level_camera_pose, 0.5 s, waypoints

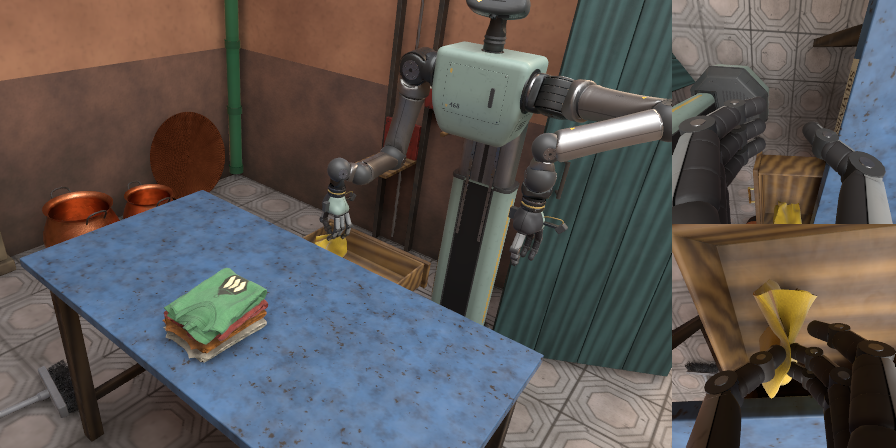R 42 918 1591, -5 100 -2, 77 2 -64, 0, tips 0 -7 143, 23 31 147, 0 11 148, -23 7 147. L 548 753 1238, 1 100 0, -65 1 -76, 36, tips 0 28 145, 23 -26 146, 0 -26 147, -23 -26 146. Base. Camera 1716, 3 48 87, 100 -6 0
R510729648495600498577502436000t500500500i500500500m500500500r500500500 L637688560501600500435501424036t500500500i500500500m500500500r500500500 B500500500

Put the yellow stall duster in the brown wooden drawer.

R534745628489599505576512437000t500508496i500499500m500491497r500499499 L637688559501600500435501424036
